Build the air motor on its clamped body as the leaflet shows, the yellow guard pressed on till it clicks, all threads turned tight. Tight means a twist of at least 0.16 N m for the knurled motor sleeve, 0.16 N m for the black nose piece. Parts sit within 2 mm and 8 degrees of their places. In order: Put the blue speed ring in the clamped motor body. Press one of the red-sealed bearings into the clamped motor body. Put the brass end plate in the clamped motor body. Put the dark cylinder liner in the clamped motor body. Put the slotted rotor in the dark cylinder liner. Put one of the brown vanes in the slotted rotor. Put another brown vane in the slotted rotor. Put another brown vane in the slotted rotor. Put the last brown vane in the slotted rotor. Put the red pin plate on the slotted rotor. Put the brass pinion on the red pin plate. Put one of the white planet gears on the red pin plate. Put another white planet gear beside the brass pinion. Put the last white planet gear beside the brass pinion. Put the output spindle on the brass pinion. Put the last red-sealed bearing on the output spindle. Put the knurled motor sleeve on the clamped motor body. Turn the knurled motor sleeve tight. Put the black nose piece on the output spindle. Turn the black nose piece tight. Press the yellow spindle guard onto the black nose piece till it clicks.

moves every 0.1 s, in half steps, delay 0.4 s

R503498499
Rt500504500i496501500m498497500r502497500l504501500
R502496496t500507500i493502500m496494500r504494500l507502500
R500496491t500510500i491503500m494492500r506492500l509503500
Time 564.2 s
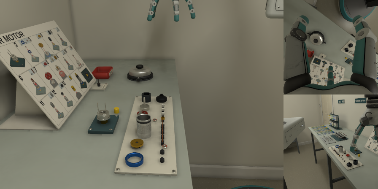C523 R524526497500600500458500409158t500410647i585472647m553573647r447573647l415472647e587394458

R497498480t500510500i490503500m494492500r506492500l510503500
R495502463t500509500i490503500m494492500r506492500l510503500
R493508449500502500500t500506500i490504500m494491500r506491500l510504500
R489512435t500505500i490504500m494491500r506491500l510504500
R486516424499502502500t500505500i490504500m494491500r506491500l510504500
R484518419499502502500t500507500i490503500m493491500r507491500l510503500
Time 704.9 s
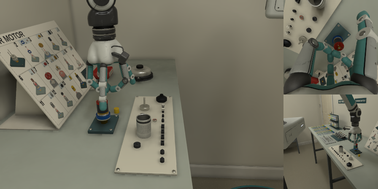C523 R473568405500600500406500534003t500491632i594470643m507507633r494507632l407470643e543432421

hold
hold
R502500501
R500502500
R500504500
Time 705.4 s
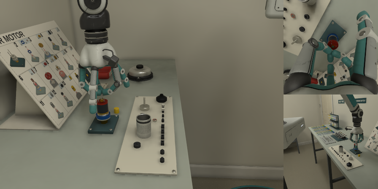C523 R469570405500600500407500537003t500491632i594470643m507507633r494507632l407470643e541436421

R502504501
hold
hold
hold
hold
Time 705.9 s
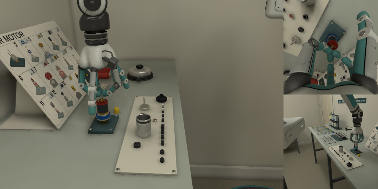C523 R469571404500600500407500537003t500491632i594470643m507507633r494507632l407470643e540437421

R504498502
R504500502
R504502502
R504502502
R503502499
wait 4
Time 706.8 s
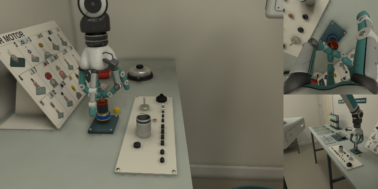C523 R469572405500600500407500537003t500491632i594470643m507507633r494507632l407470643e540437421

Rt500501499m498499499r501499499
Rt500501500m500499500r500499500
Rt500499500m500501500r500501500
Rm501501500r500501500
Rt500498500i501500499m501502500r499502500l499500499
Rt500495501i510497494m502504500r498504500l490497494
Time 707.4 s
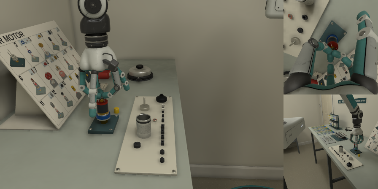C523 R469573404500600500407500537003t500491632i594470643m507507633r493507632l407470643e540438420

Ri513496491l485495491
R504498502i512496491m501503500r499503500l486495490
Ri508497493l490497492
Ri508497494l494498495
R502488501l496499496
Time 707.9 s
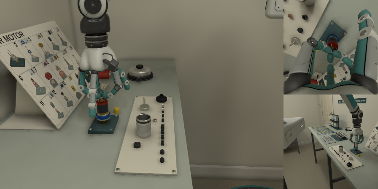C523 R469573404500600500407500537010t500487632i599468640m509510633r492510632l402468640e540438420

R502472501i504499497l498499498
R504470502
R504482502
R502494501
hold
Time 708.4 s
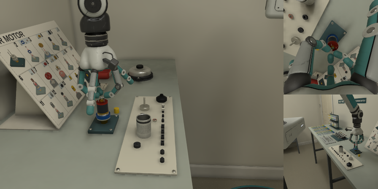C523 R469571405500600500407500537014t500485633i611464630m509512633r491512632l389464630e540437421

hold
R512492504500498500500t500498500m501502500r499502500
R525490509500496500500
R556496519502492501500t500498500
R585508527500490500500
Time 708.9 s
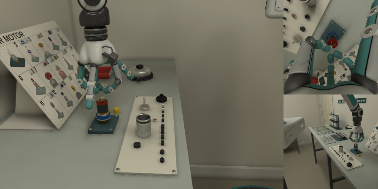C523 R469568405500600500407500537014t500485633i613464629m509512633r491512632l388463629e541435421

R609518534500486500500
R616524537500484500500
R616528537500484500500
R608532535501486498500
R591534529501488498500
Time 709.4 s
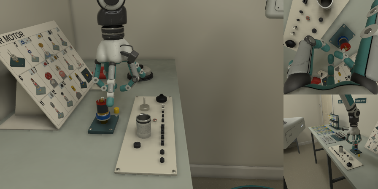C523 R482569409500600500405500531018t500483633i613464629m510513633r490514633l388463629e545428422

R568532521500492500500
R543534514500496500500
R520532509
R509520505
R504506502
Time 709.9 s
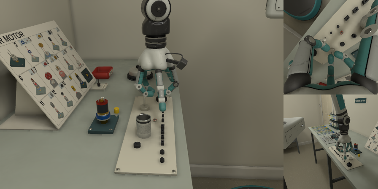C523 R509578417500600500402500519018t500483633i613464629m510514633r490514633l388463629e549421425

hold
hold
R503512499
R501524498
R500528500
R500522500
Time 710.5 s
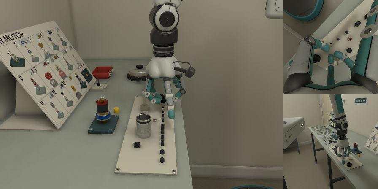C523 R513583419500600500402500518018t500483633i613464629m510514633r490514633l388463629e547424425

R504516502
R504510502
hold
R502500501
hold
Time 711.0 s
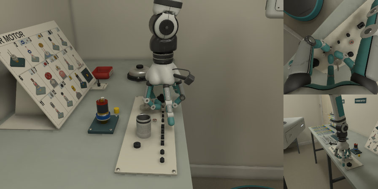C523 R513589418500600500402500518018t500483633i613464629m510514633r490514633l388463629e544429424

hold
Rt500504500m497497500r502497500
Rt500505500m496496500r503496500
Rt500505500m496496499r503496500
Rt500505500m497495499r503496500
Rt500505500m497495500r503496500
Rt500505500m497496500r503496500
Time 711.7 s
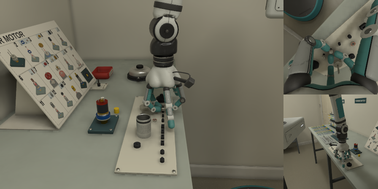C523 R513591419500600500402500518017t500484633i613464629m510513633r491513633l388463629e543430424

Rt500501499m499499499r501499499
Rt500503496i498500502m498498496r502497496l503501503
R502498501i495501505m497498496l506502505
R502492501t500504497i493502506m496497497r503496497
R502486501i493502506r503497498l506502505
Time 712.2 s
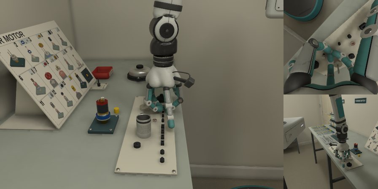C523 R513590419500600500402500518004t500490634i613464629m506508634r494509634l388463629e543430424

R502484501i495502504m497497498l506502505
R498472499l506502505
R490448497500504500500i498501501l506502504
R466432487500516500500i498501501l506502504
R433432473500528500500i497501502l505502503
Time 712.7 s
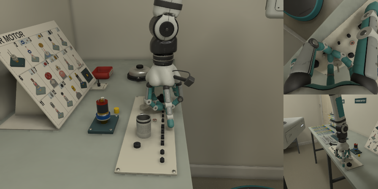C523 R513589418500600500402500518003t500491632i605466636m506507633r493508633l393465634e544429424

R402442463500538500500i495501503l505502503
R387452457500546500500i495501503
R383462456500548500500l503501502
R387472457500546500500i497501502
R402484463500540500500i497501501
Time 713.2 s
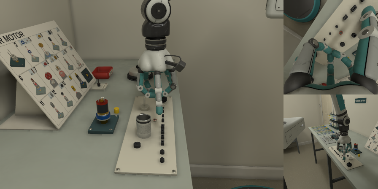C523 R505576415500600500404499529003t500491632i601467639m507507633r494508633l402468640e549422424

R423496470499532502500
R450506480499522502500
R473512490499512502500
R490512497499506502500
Ri500500501
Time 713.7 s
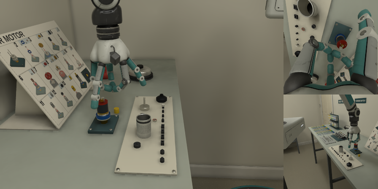C523 R475568404501600501424500565003t500491632i595469642m507507633r494508633l406469643e544431420

R502500501
hold
hold
R502500501i501500499
R500502500
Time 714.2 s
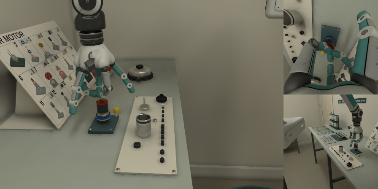C523 R467570401501600500432500573003t500491632i594469642m507507633r494508633l406469643e540438419

R503502499i501500499
R503502499i499500500
hold
hold
R504498502
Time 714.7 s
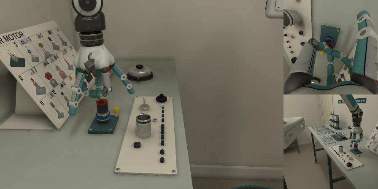C523 R467571401500600500432500573003t500491632i594469643m507507633r494508633l406469643e540439419

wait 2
R504498502
R504500502
hold
R502502501
R502502501
R504502502
hold
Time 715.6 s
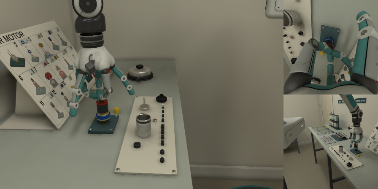C523 R467572401500600500432500573003t500491632i593469643m507507633r494508633l406469643e540439419

hold
hold
Rt500502499m498499499r501499499
Rt500499500m500499500r500499500
Rm500501500r500501500
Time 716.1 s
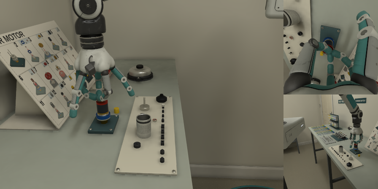C523 R467573401500600500432500573003t500491632i593469643m507507633r494508633l406469643e539440419

Rm501501500r500501500
R503498499t500497500i505499497m501503500r499503500l496499497
Rt500495500i511497493m502505499r498504499l489496492
Ri512496492l487496491
Ri511497493l488496492
Ri508497494m500501500l492498494
